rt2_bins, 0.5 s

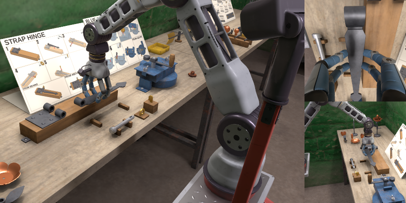R 882 -43 99, 0 0 -100, 100 0 0, 32, tips 18 -23 146, 18 25 146, -18 22 146, -18 -21 145. Base. Camera 159 788 695, 43 -76 -48, -83 -54 11

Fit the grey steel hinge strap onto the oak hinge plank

0 177 164 126 127 126 128 219 128 128 128 128 128 128 128 128 128 128 128 128 128 128 128
